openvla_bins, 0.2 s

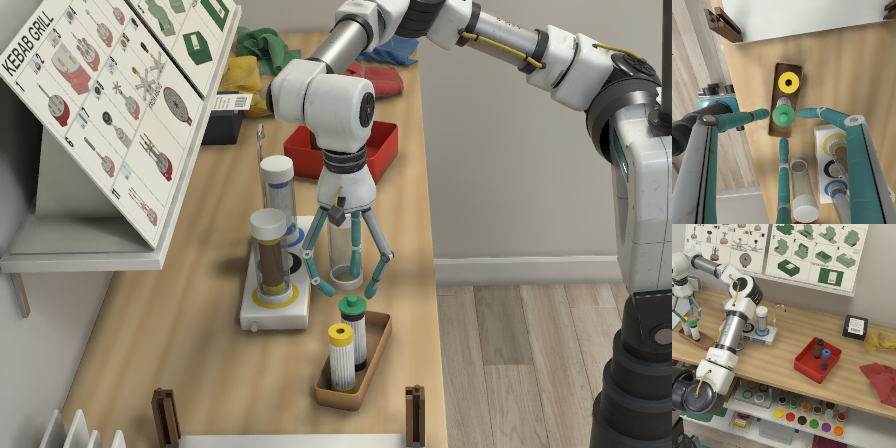R 22 88 1481, 5 84 54, -77 -32 56, 51, tips 0 -32 199, 28 16 199, -28 16 199. Base. Camera 1042, -5 -84 -54

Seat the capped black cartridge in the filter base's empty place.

128 138 135 128 128 128 75 128 128 128 128 128 128 128 128 128 128 128 128
